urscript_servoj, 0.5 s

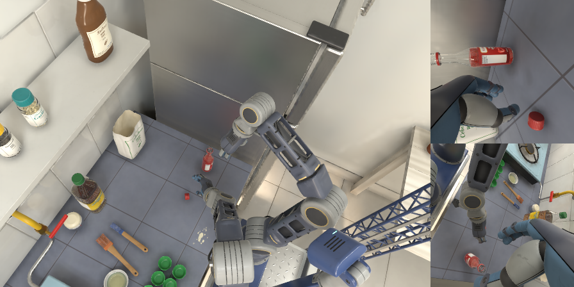R joints -17 -20 -35 88 1 100 -81, 412 -273 1119, -9 -40 -91, 45 80 -39, 64, tips 12 1 105, 20 77 106, 6 77 105, -9 34 56. L joints -32 13 29 133 68 -26 -102, 495 -201 793, 53 22 -82, -33 94 3, 39, tips 22 -37 103, 18 -87 105, 3 -90 105, -11 -90 102. Torso joints 312. Camera 352 223 2022, 12 -47 -88, -90 -43 10
servoj([-0.3014, -0.3419, -0.6125, 1.5360, 0.0249, 1.7447, -1.4078]) # right
rq_move(53) # right
set_thumb([0.012, 0.001, 0.105]) # right
set_index([0.020, 0.077, 0.106]) # right
set_middle([0.006, 0.077, 0.105]) # right
set_ring([-0.009, 0.034, 0.056]) # right
servoj([-0.5503, 0.2233, 0.5111, 2.3278, 1.1941, -0.4611, -1.7806]) # left
rq_move(132) # left
set_thumb([0.022, -0.037, 0.103]) # left
set_index([0.018, -0.087, 0.105]) # left
set_middle([0.003, -0.090, 0.105]) # left
set_ring([-0.011, -0.090, 0.102]) # left
set_torso([0.312])

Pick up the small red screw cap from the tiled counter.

rq_move(55) # right
set_middle([0.006, 0.077, 0.106]) # right
set_ring([-0.009, 0.034, 0.055]) # right
servoj([-0.7242, 0.3326, 0.5299, 2.3046, 1.3412, -0.8851, -1.7363]) # left
set_index([0.018, -0.088, 0.104]) # left
set_ring([-0.011, -0.091, 0.102]) # left
